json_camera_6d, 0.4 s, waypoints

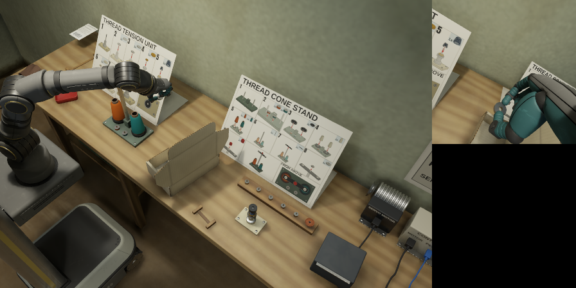R -177 -145 1178, -12 49 86, 81 -45 37, 7, tips 15 24 91, 15 51 92, 5 38 53. Base. Camera 1108, 0 -63 -78
{"arm": {"position": [-0.177, -0.145, 1.178], "rotation": [-0.568, -0.748, 0.344, 0.814, -0.448, 0.370], "gripper": 0.007, "thumb": [0.015, 0.024, 0.091], "index": [0.015, 0.051, 0.092], "middle": [0.005, 0.038, 0.053]}, "base": [0.000, 0.000, 0.000]}

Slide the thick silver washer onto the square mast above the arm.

{"arm": {"position": [-0.177, -0.145, 1.178], "rotation": [-0.568, -0.748, 0.343, 0.814, -0.448, 0.370], "gripper": 0.000, "thumb": [0.016, 0.028, 0.089], "index": [0.015, 0.048, 0.091], "middle": [0.005, 0.038, 0.053]}, "base": [0.000, 0.098, -0.001]}
